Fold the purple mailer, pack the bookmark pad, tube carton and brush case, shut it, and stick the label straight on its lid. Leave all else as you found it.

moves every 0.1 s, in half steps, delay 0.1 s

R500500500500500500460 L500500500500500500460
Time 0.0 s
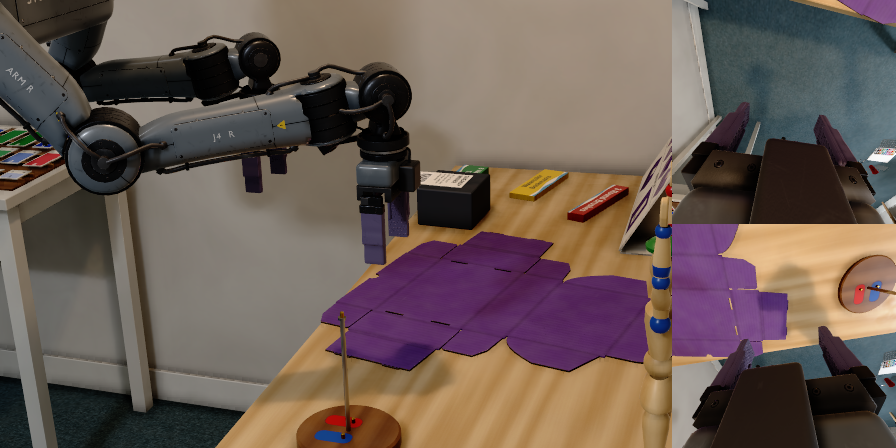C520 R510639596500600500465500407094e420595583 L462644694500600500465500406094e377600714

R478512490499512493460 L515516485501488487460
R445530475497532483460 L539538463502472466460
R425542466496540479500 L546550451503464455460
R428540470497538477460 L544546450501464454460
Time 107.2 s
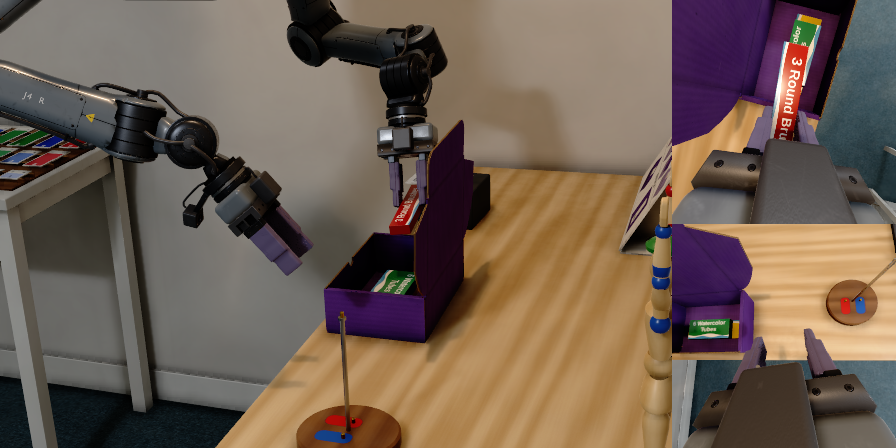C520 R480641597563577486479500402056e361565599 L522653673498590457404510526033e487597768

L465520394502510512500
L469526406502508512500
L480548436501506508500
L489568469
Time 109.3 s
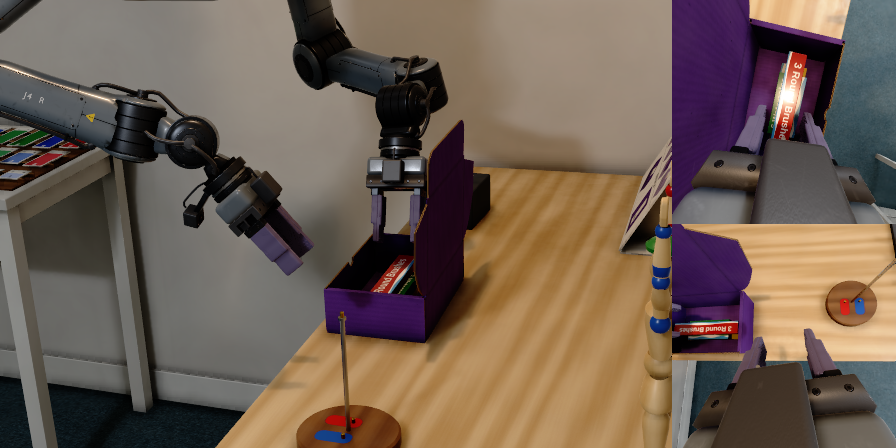C520 R480641597563577487479500402056e361565599 L516656652494589455404508529050e488603750

R564470518489452496500 L541436593481472469500
R579464514487440494500 L546436586481472467500
R577466516485438492500 L546438586481474467500
R577472510485438492500 L551442579482474475500
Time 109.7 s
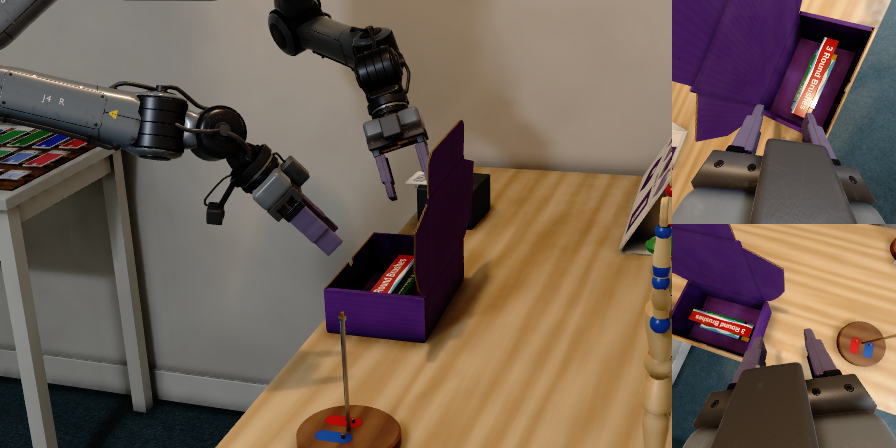C520 R493635600568574504515491402056e370567583 L524643672524580445406532506056e476593779

R576478506487440494500 L559446564481476485500
R570482495487446496500 L567456526481484505500
R560488493489454496500 L569468501482492525500
R551492492491462497500 L565476492487496530500
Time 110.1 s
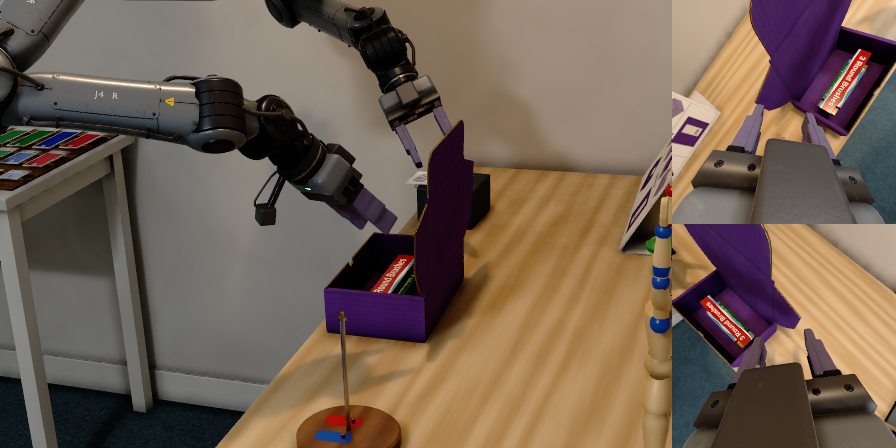C520 R508631601565572525554480418056e389569563 L537632682534571439407535488056e474581794

R528496496496478499500 L536488496493498521500
R506498499 L508498501
hold
hold
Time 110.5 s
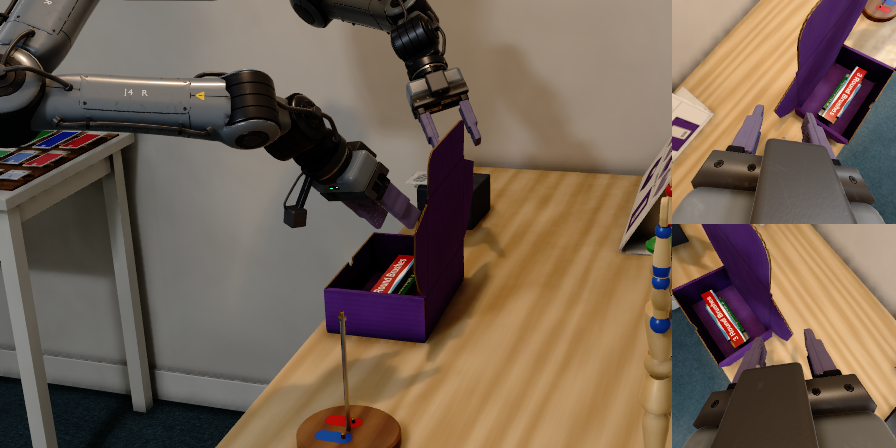C520 R513630601561572532564477427056e399570558 L543630681526572436404522485056e487581792

hold
R515518508 L507518483
R531538517 L515536465
R535540519 L516540463
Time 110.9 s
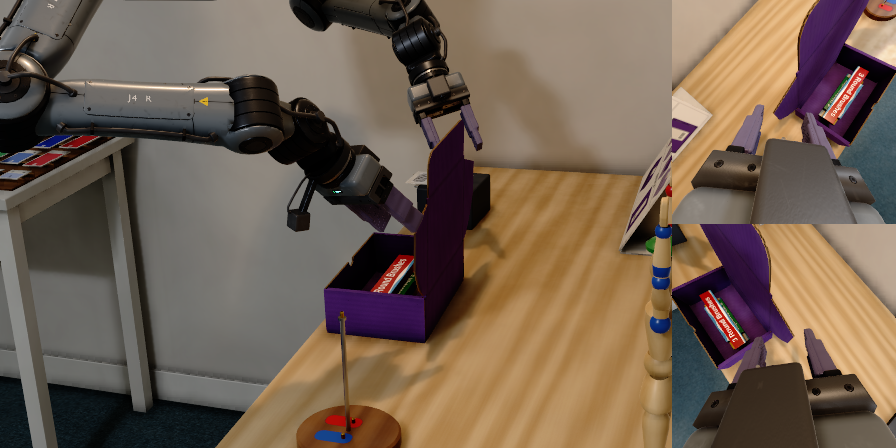C520 R516633602562572531564477427056e400572559 L544633679526572436404522485056e487583791

R525532516500500500474 L509534470500500500474
R500522514 L492522487
R480512513500500500460 L474510502500500500460
R464508518500500500460 L459508513502500500460
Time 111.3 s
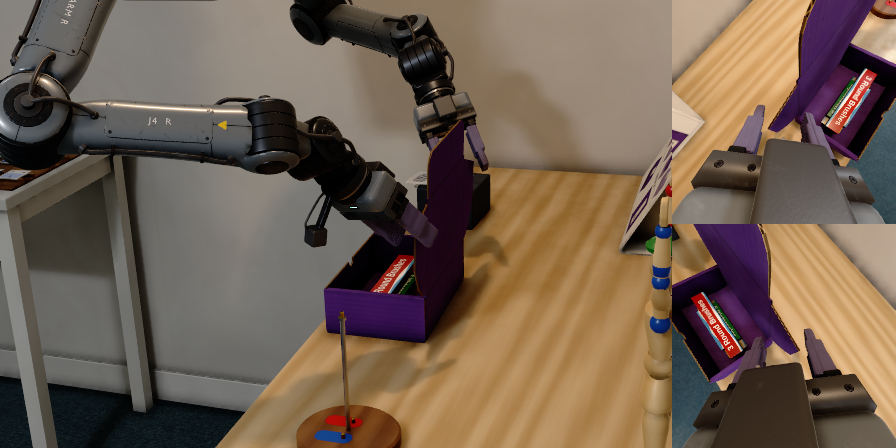C520 R519639605562572531564477427049e404579564 L545639674526572436404522485046e487588784

R459506521500500500460 L456508513500500500461
R460506518500500500473 L459506511
R467506519502504500500 L464506506498496500500
R481504519508524497500 L476504500494474501500
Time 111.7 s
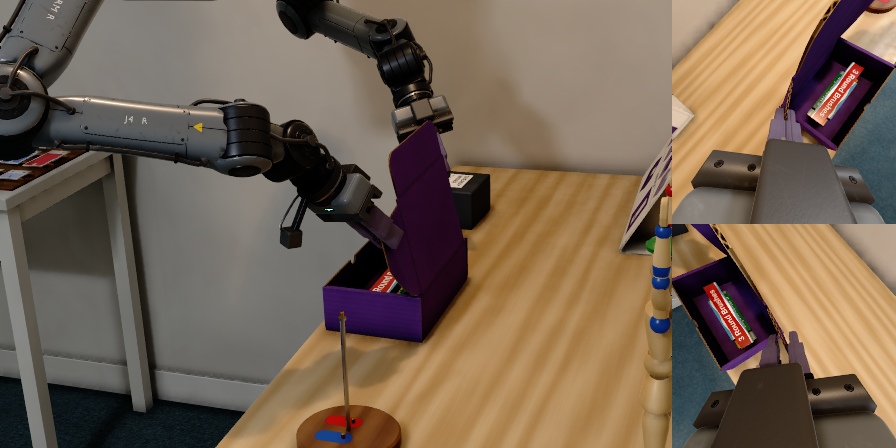C520 R511640608562572531564477426014e397576565 L536640676526572436404522485003e481586788

R487504520511546494500 L477504494490452502500
R487506520513556494500 L474504490486444504500
R491506522515558494500 L478504489487442506500
R498504523515558494500 L486502486485442506500
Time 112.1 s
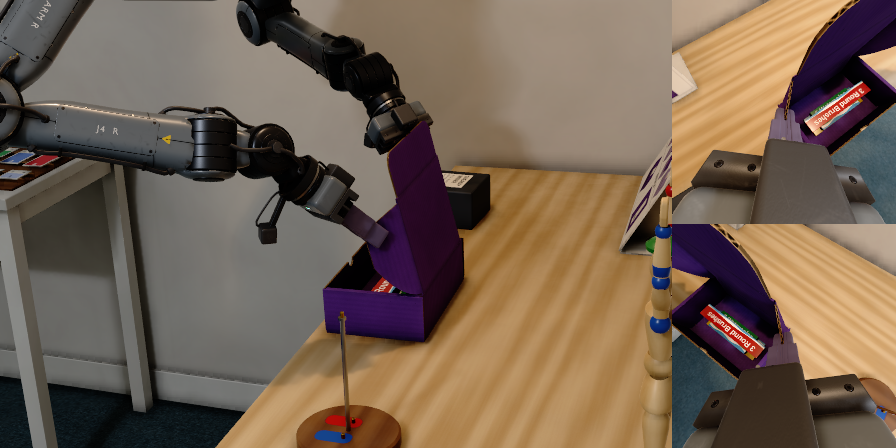C520 R508641612572568514534483408002e385579578 L531641676546568443414517451002e461588784

R500504522514558496500 L485504484485442506500
R501504522515558496500 L485502484487442506500
R501502520515558494500 L487500482485442506500
R503502520515558494500 L491500479485442506500
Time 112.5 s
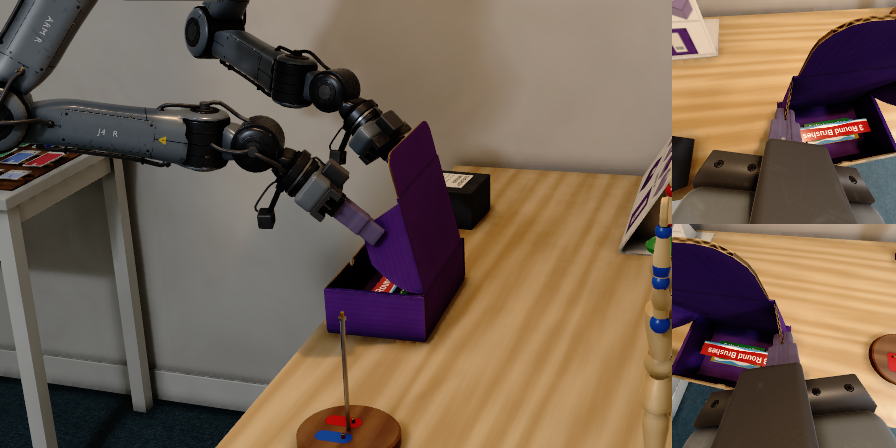C520 R507642617575565488490494401002e379587609 L528642673566565461444507418002e437591764

R505504519513554492500 L491502483485446504500
R494514515503532481500 L487512492484468488500
R480524511493510469500 L478522503485490472500
R471530511488500463500 L471528511486500466500
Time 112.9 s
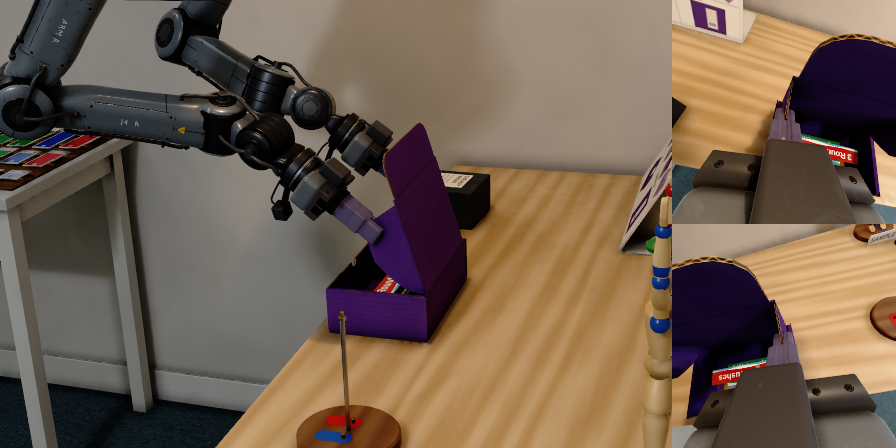C520 R507644620575558468459502409002e382588634 L526644670578557476472498404002e426590744

R473530510488500463500 L473528510486500464500
R477532508488500463500 L479530507486500466500
R479532507488500465500 L481530507486500466500
R481534507488500465500 L483532507488500465500
